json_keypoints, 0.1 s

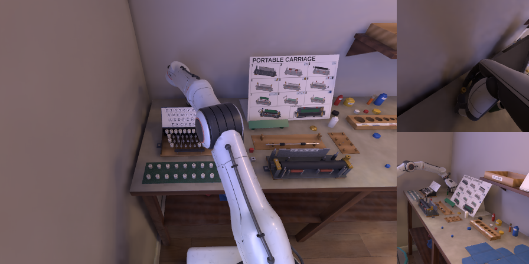R 874 142 -3, 19 10 -98, 46 -89 0, 12, tips 24 43 154, 25 90 156, 9 62 105, -14 57 94, -30 55 84. Base. Camera 24 156 628, 71 -2 -71, -2 -100 0
{"arm": {"points": [851.8, 130.1, 114.2, 867.0, 156.4, -3.0, 881.7, 127.9, -3.1], "thumb": [24.4, 42.9, 154.1], "index": [24.9, 90.4, 156.0], "middle": [9.2, 61.9, 104.9], "ring": [-14.4, 57.5, 93.9], "little": [-30.3, 55.4, 84.2]}, "base": [0.0, 0.0, 0.000]}

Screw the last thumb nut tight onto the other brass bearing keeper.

{"arm": {"points": [852.9, 130.1, 114.0, 867.9, 156.3, -3.3, 882.6, 127.8, -3.4], "thumb": [24.6, 43.4, 154.7], "index": [24.0, 90.9, 156.2], "middle": [9.2, 61.3, 105.6], "ring": [-14.7, 57.6, 93.2], "little": [-29.7, 55.4, 83.9]}}
